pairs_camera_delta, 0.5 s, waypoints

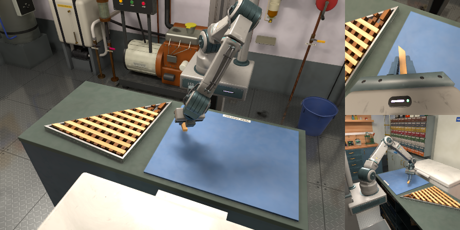R 48 29 1093, -18 31 93, 98 -5 20, 18. Base. Camera 791, 0 -77 -63

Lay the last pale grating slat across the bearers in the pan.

position x=-94 y=-68 z=+87 rotation rx=-0.8 ry=-28.3 rz=-21.1 grip=-18 | base forward=+0 left=+0 turn_left=+0.0
